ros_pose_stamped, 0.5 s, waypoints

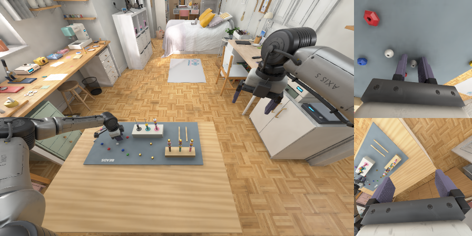R 624 -13 431, 0 0 -100, 0 -100 0, 94. L 390 597 23, 0 0 -100, 62 78 0, 28. Base. Camera 227 41 701, 56 35 -75, 53 -85 0
right_pose: {position: {x: 0.6238, y: -0.0132, z: 0.4308}, orientation: {x: -1.000, y: 0.000, z: 0.000, w: 0.000}}
right_gripper: {position: 0.0940}
left_pose: {position: {x: 0.3898, y: 0.5972, z: 0.0227}, orientation: {x: -0.331, y: -0.944, z: 0.001, w: 0.000}}
left_gripper: {position: 0.0281}
base: {forward: 0.0000, left: 0.0000, turn_left: 0.000}

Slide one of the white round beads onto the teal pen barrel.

right_pose: {position: {x: 0.6237, y: -0.0131, z: 0.4307}, orientation: {x: -1.000, y: 0.000, z: 0.000, w: 0.000}}
left_pose: {position: {x: 0.3897, y: 0.5973, z: 0.0227}, orientation: {x: -0.331, y: -0.944, z: 0.000, w: 0.000}}
left_gripper: {position: 0.0108}
base: {forward: 0.0001, left: -0.0001, turn_left: 0.000}
